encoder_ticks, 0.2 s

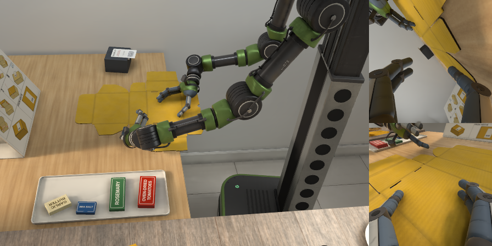R joints -2 -1 78 71 -81 2, 531 -13 19, 66 64 -40, 72 -69 8, 110, tips 0 -64 145, 12 63 147, -12 63 146. L joints 15 26 50 53 -58 -142, 667 161 63, 17 -96 -23, 65 29 -70, 70, tips 0 44 146, 12 -43 146, -12 -43 146. Torso joints 721. Base. Camera 463 1388 1096, 0 -77 -64, -100 -4 5
2020,2038,2932,2853,1129,2065,110,0,-64,145,12,63,147,-12,63,146,2218,2341,2621,2646,1389,436,70,0,44,146,12,-43,146,-12,-43,146,721,0,0,2048

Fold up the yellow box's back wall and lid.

2015,2035,2914,2844,1150,2031,109,0,-64,146,12,63,147,-12,63,147,2215,2346,2601,2653,1399,425,71,0,45,146,12,-43,146,-12,-43,146,720,0,0,2048
